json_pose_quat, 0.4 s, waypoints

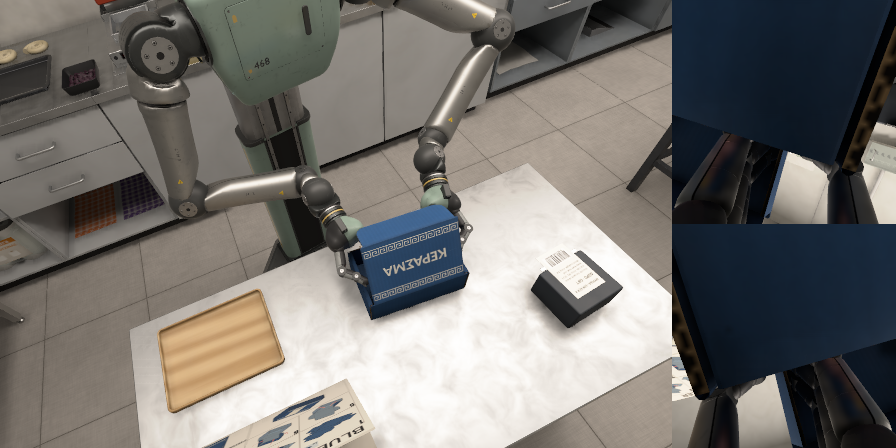R 529 -64 106, 97 -2 -25, 6 99 15, 0, tips 0 -19 143, 23 -3 144, 0 -3 144, -23 -3 145. L 574 119 109, 88 -44 -21, 41 90 -17, 0, tips 0 15 143, 23 1 144, 0 0 145, -23 -2 145. Base. Camera 896 -281 867, -56 24 -80, 52 85 -11
{"right": {"position": [0.529, -0.064, 0.106], "rotation": [0.612, 0.069, 0.787, 0.041], "gripper": 0.000, "thumb": [0.000, -0.019, 0.143], "index": [0.023, -0.003, 0.144], "middle": [0.000, -0.003, 0.144], "ring": [-0.023, -0.003, 0.145]}, "left": {"position": [0.574, 0.119, 0.109], "rotation": [0.597, 0.110, 0.769, -0.198], "gripper": 0.000, "thumb": [0.000, 0.015, 0.143], "index": [0.023, 0.001, 0.144], "middle": [0.000, 0.000, 0.145], "ring": [-0.023, -0.002, 0.145]}, "base": [0.000, 0.000, 0.000]}

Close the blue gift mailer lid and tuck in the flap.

{"right": {"position": [0.528, -0.065, 0.103], "rotation": [0.616, 0.068, 0.784, 0.040], "thumb": [0.000, -0.020, 0.143], "index": [0.023, -0.002, 0.144], "middle": [0.000, -0.002, 0.144], "ring": [-0.023, -0.002, 0.145]}, "left": {"position": [0.572, 0.117, 0.104], "rotation": [0.602, 0.109, 0.765, -0.200], "thumb": [0.000, -0.001, 0.136], "index": [0.023, 0.008, 0.140], "middle": [0.000, 0.010, 0.140], "ring": [-0.023, 0.008, 0.140]}}
